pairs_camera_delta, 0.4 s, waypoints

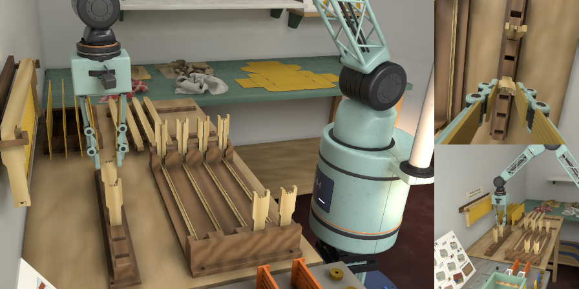R -255 26 1013, -4 90 43, -95 10 -29, 34. Base. Camera 621, 4 -90 -42

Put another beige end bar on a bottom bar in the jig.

position x=+1 y=-14 z=-7 grip=-34 | base forward=+0 left=+0 turn_left=+0.0
